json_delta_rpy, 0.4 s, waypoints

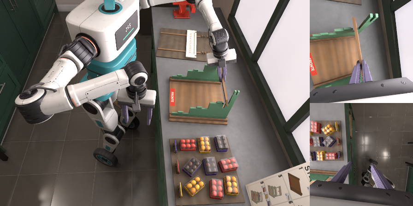R 350 -320 1070, 0 0 -100, -95 -31 0, 76. L 608 125 1004, 29 11 -95, 89 34 31, 7. Base. Camera 586 -752 1816, -22 57 -79, 91 40 4

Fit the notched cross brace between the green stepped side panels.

{"right": {"position": {"x": 0.2, "y": 0.1, "z": 0.1}}, "left": {"position": {"x": -0.6, "y": 0.6, "z": -14.9}, "grip": 0.00}, "base": {"forward": 0.0, "left": 0.1, "turn_left": 0.0}}
